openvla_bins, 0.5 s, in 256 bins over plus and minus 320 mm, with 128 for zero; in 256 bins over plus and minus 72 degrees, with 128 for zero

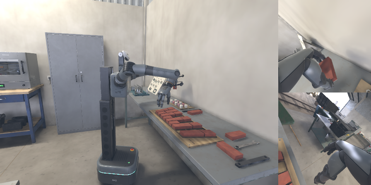R 191 86 1078, -3 98 21, -71 12 -69, 83, tips 17 -3 124, 28 96 125, 6 97 125, -13 40 67. L 474 -78 1887, 0 98 21, -6 21 -97, 69, tips 17 -4 124, 27 -90 125, 6 -90 125, -13 -42 57. Base. Camera 530, 1 -98 -22

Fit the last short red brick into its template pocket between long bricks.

128 128 128 128 128 128 221 128 128 128 128 128 128 128 128 128 128 128 128 128 128 128 128 128 128 143 128 128 128 128 128 128 128 128 128 128 128 128 128 128 97
